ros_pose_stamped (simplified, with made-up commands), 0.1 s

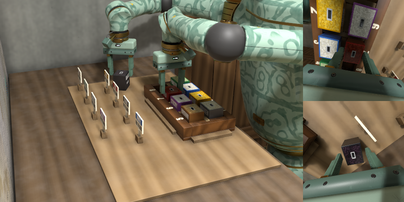R 517 -366 69, 0 0 -100, 85 -53 -1, 62. L 420 -132 82, 1 0 -100, 100 -2 1, 51. Base. Camera 865 855 541, -32 -85 -42, -93 36 -1
right_pose: {position: {x: 0.5171, y: -0.3657, z: 0.0694}, orientation: {x: -0.876, y: -0.483, z: 0.002, w: 0.002}}
right_gripper: {position: 0.0622}
left_pose: {position: {x: 0.4204, y: -0.1321, z: 0.0820}, orientation: {x: 0.713, y: 0.701, z: 0.001, w: 0.003}}
left_gripper: {position: 0.0513}
base: {forward: 0.0000, left: 0.0000, turn_left: 0.000}

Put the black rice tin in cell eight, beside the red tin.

right_pose: {position: {x: 0.5176, y: -0.3653, z: 0.0584}, orientation: {x: -0.876, y: -0.483, z: -0.002, w: 0.002}}
right_gripper: {position: 0.0223}
left_pose: {position: {x: 0.4196, y: -0.1122, z: 0.1086}, orientation: {x: 0.713, y: 0.701, z: 0.000, w: 0.003}}
left_gripper: {position: 0.0453}
